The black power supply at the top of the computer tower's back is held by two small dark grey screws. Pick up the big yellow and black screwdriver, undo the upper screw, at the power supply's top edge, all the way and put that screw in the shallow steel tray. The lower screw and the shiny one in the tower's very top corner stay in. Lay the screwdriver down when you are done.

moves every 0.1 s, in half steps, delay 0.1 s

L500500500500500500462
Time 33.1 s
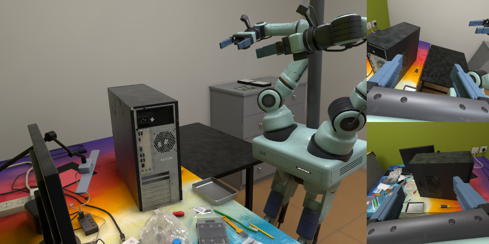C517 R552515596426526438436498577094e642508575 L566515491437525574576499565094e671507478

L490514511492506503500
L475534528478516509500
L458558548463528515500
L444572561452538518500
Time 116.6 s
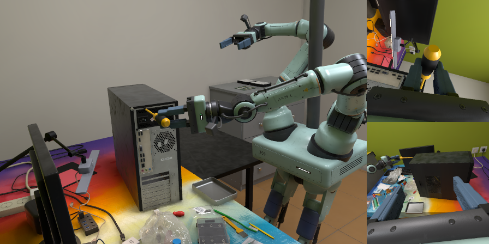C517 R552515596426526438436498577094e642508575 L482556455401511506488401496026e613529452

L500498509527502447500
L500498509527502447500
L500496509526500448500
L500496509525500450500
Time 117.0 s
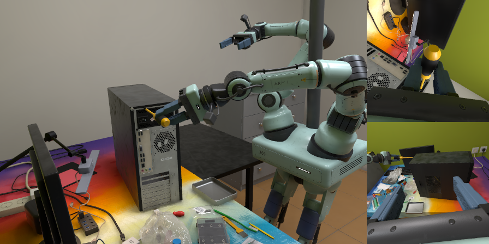C517 R552515596426526438436498577094e642508575 L482556455410543510456412482026e611530453

L498496508524500454500
L496498507523502455500
L496498507519502467500
hold
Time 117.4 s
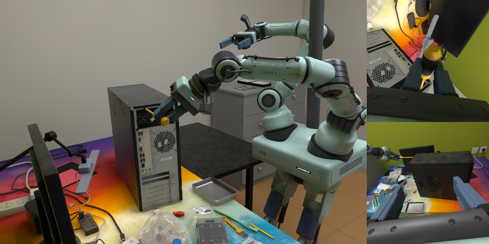C517 R552515596426526438436498577094e642508575 L482556455425564516435429473026e600533458

hold
L500498509
hold
hold
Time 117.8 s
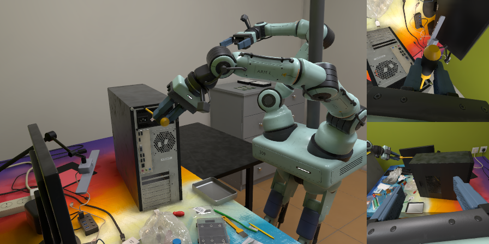C517 R552515596426526438436498577094e642508575 L482556455428567518431434471026e595535461

hold
R499500502500500500460 L500498500
R499500502500500500460 L504500488
R499500502500500500460 L517502462
R500500500500500500480 L537504431
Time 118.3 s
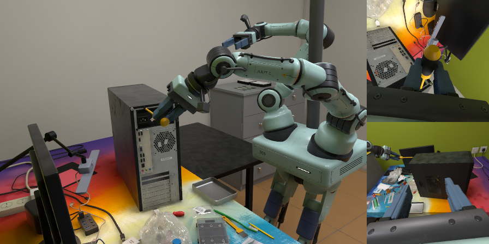C517 R552515596426526438436498577065e642508575 L482556455428567518431434470026e595535461

L569514418501502498500
R497500496501498498500 L595524418
R477506493503486495500 L617534429501504498500
R454512485508470488500 L625540436
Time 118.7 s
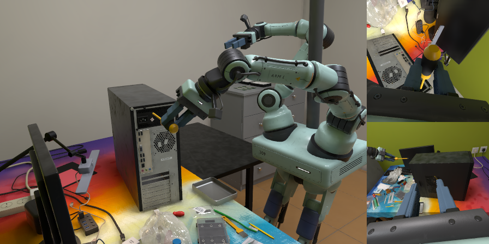C517 R551515596426526438436498577034e642508575 L490558443428567519431434471026e602535455

R423520474514456482500 L627540444
R403524462520448479500 L623540448500500500500
R390528447525448477500 L612536456500498500500
R386532433531448480500 L595532463500496500500
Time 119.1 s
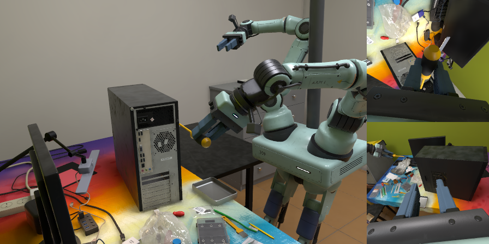C517 R541518593442536427421500562034e631501587 L511564433429567520430434471026e623532447

R387534422534452481500 L564522476
R389536414535456484500
R393536405536460487500
R399536399536462491500
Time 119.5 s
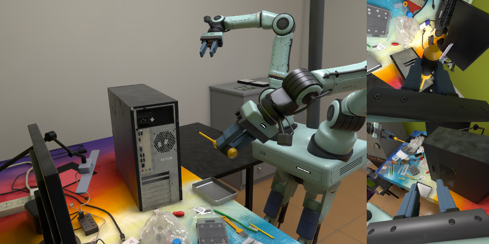C517 R523523582470556423407501537034e608496597 L524569427428567519431434470026e635529445

R404534393536464496500
R411532388538468501500
R417528381537472507500
R425524374537476515500
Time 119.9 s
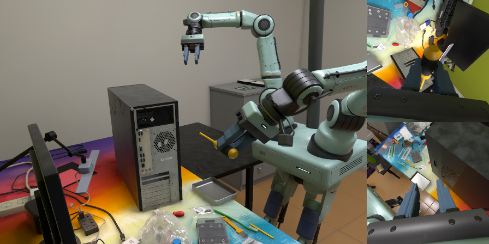C517 R506529565490572432401501516034e586497601 L524569427428567519431435470026e635529445

R429518370537482521500
R436514366537486528500
R439512364538492535500
R445512360538496540500
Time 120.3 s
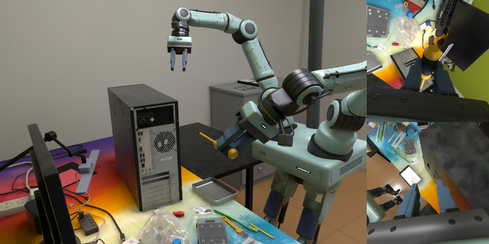C517 R493533544491585448401490502034e567502600 L524569427428567519431435470026e635529445

R453512359539502547500
R460512358540504549500
R467514362538508553500
R472514365537510555500
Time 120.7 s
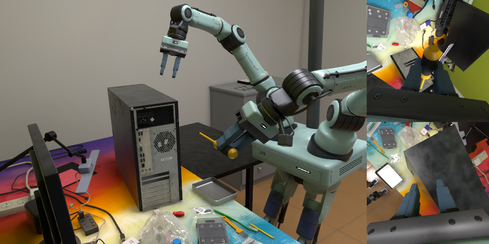C517 R485535524475590465404472496034e553507589 L523569428428567519431435470026e635529445

R478518372535510558500
R482522376535512558500
R484530386534512560500
R482540394535514558500
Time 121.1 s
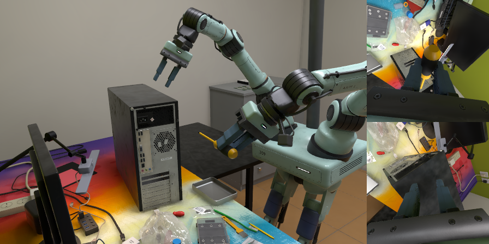C517 R480539500444582488418443490034e549512568 L524569427428567519431435470026e635529445

R476558410535516558500
R468574426534516553500
R454576463528514541500
R445564499519510528500e482548460
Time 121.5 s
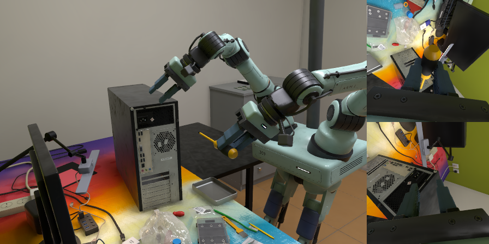C517 R476548484421561509438423482034e551521547 L524569427428567519431435470026e635529445

R453538517
R474520516504502506500
hold
hold
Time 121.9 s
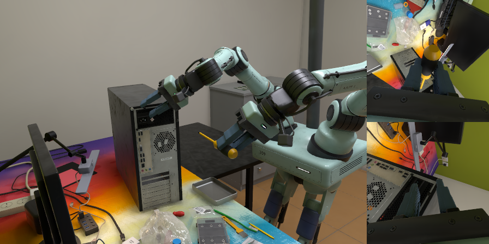C517 R469556484415550518447418478034e548527542 L523569428428567519431435470026e635530445

hold
hold
hold
R500500500500500500480
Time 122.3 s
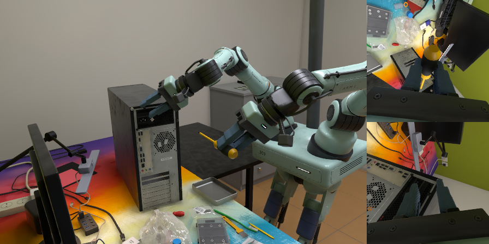C517 R469556484415550518447418478034e548527542 L524569427428567519431435470026e635530445

R497500501
R494502504
R490504506
R490504506
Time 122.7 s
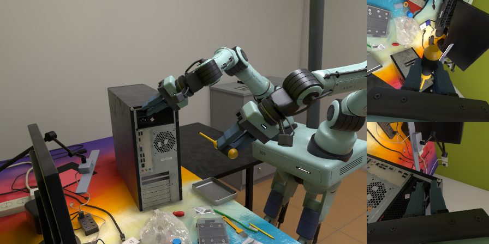C517 R469556484415550518447418478014e548527542 L524569427428567519431435470026e635530445

R490504506
R493504505
R492504507
R494502508
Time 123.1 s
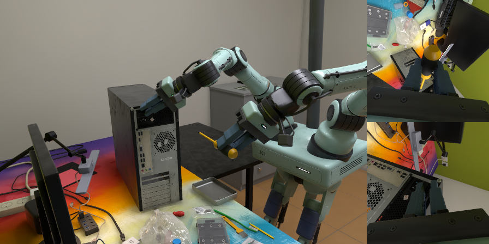C517 R467557485415550518447418478014e548527543 L524569427428567519431435470026e635530445

R495500509
R495500509
R496500507
R496500507
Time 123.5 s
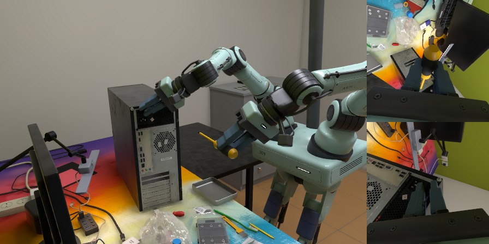C517 R466557486415550518447418478014e547526544 L524569427428567519431435470026e635530445

R495500511
R499500502500500500500
hold
hold
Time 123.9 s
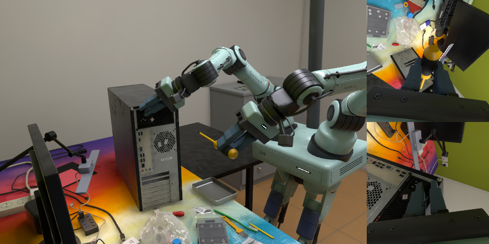C517 R466557486415550517447418477014e547526545 L524569427428567519431435470026e635530445

hold
hold
hold
R499500502500502500495
hold
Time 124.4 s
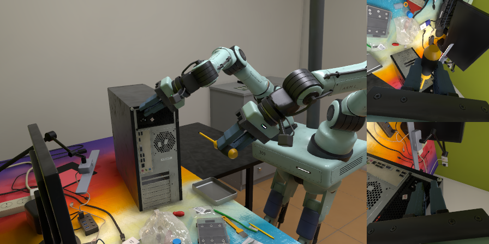C517 R466557486415550517447418477014e547526544 L524569427428567519431435470026e635530445

R499500502500502500497
R499500502500500500497
hold
hold
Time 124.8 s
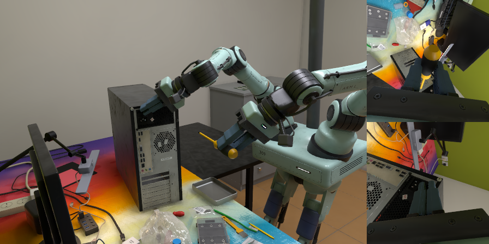C517 R466557486415550518447418478006e547526544 L524569427428567519431435470026e635530445

R499500502500500500497
R499500502500500500504
hold
hold
hold
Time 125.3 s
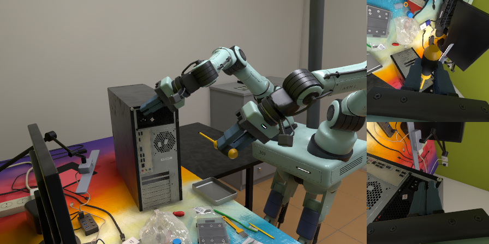C517 R466557486415550518447418477006e547526544 L524569427428567519431435470026e635530445

hold
R500500500
R501500498
R502500496
R503500495
R505500491
R505500491
R505500491
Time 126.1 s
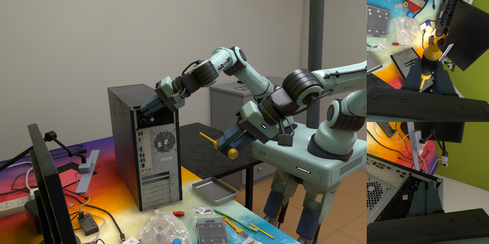C517 R466557485415550518447418477006e547527543 L524569427428567519431435470026e635530445

hold
hold
hold
R533506492500498496500
R566516484501494489500
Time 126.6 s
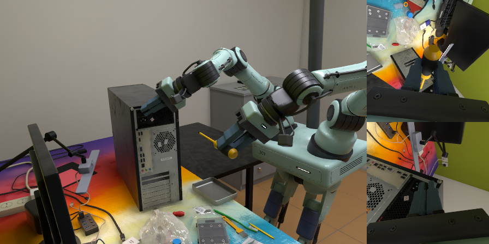C517 R467557484415550518447418477006e548527542 L524569427428567519431435470026e635530445

R590540476498486477500
R593564480497478462500
R590584485492472453500
R593594493491470448500
